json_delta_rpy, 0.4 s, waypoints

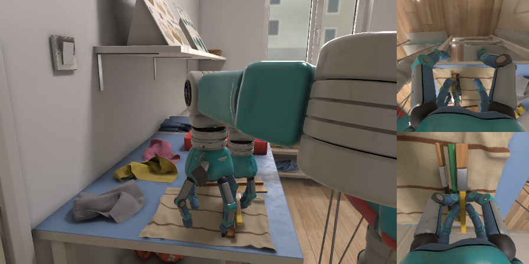R 386 24 40, 0 1 -100, -71 71 0, 16, tips 0 -15 122, 14 0 122, 0 15 122, -14 0 122. L 443 208 112, -1 1 -100, 74 67 0, 70, tips 0 42 123, 41 0 123, 0 -42 123, -41 0 123. Base. Camera 405 646 371, 12 -96 -24, -99 -13 0

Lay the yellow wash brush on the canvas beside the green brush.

{"right": {"position": {"x": 0.0, "y": 0.0, "z": -2.4}, "rotation": {"roll": 0.2, "pitch": 0.0, "yaw": 0.1}, "grip": 0.01, "thumb": {"thumb_x": 0.0, "thumb_y": 7.0, "thumb_z": -3.2}, "index": {"index_x": -10.9, "index_y": -2.0, "index_z": -5.3}, "middle": {"middle_x": 0.0, "middle_y": -10.6, "middle_z": -5.4}, "ring": {"ring_x": 11.0, "ring_y": -2.0, "ring_z": -5.5}}, "left": {"position": {"x": -0.1, "y": -0.4, "z": 0.0}, "thumb": {"thumb_x": 0.0, "thumb_y": 0.3, "thumb_z": 0.0}, "index": {"index_x": 0.4, "index_y": 0.0, "index_z": 0.0}, "middle": {"middle_x": 0.0, "middle_y": -0.4, "middle_z": 0.0}, "ring": {"ring_x": -0.4, "ring_y": 0.0, "ring_z": 0.0}}, "base": {"forward": 0.1, "left": 0.0, "turn_left": 0.0}}
